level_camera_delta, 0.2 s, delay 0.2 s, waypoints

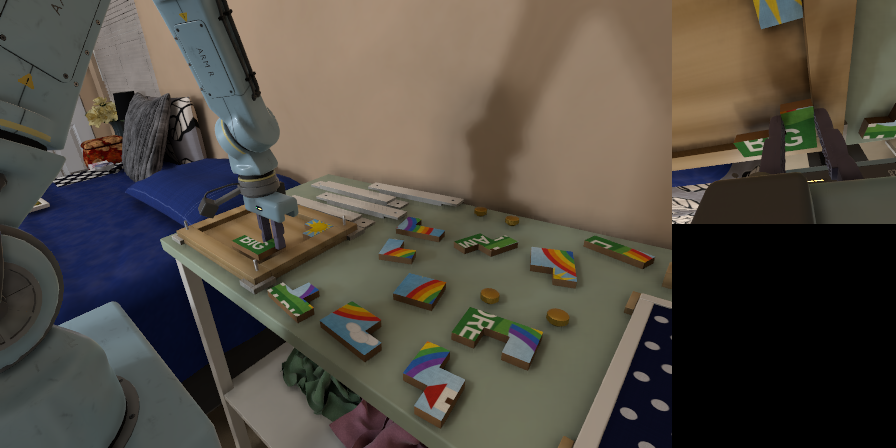R -152 296 604, 0 100 0, 70 0 -72, 28. Base. Camera 341, -4 42 91, 100 10 0

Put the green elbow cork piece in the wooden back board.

R500506500500500500492 B500500500
